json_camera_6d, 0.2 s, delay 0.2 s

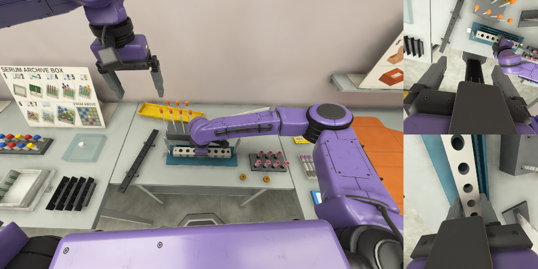R 0 75 665, 1 42 91, 3 -91 42, 37. L -159 -112 381, 0 56 83, 100 -4 3, 94. Base. Head -3 56. Camera 647, 0 -56 -83
{"right": {"position": [0.000, 0.075, 0.665], "rotation": [-0.999, -0.027, 0.018, 0.032, -0.907, 0.421], "gripper": 0.037}, "left": {"position": [-0.159, -0.112, 0.381], "rotation": [-0.048, -0.829, 0.557, 0.999, -0.040, 0.027], "gripper": 0.094}, "base": [0.000, 0.000, 0.000], "head": [-0.048, 0.979]}

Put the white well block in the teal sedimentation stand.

{"right": {"position": [0.000, 0.081, 0.674], "rotation": [-0.999, -0.029, 0.019, 0.034, -0.907, 0.420], "gripper": 0.027}, "left": {"position": [-0.159, -0.112, 0.381], "rotation": [-0.049, -0.830, 0.556, 0.999, -0.040, 0.028], "gripper": 0.094}, "base": [0.000, 0.000, 0.000], "head": [-0.047, 0.978]}
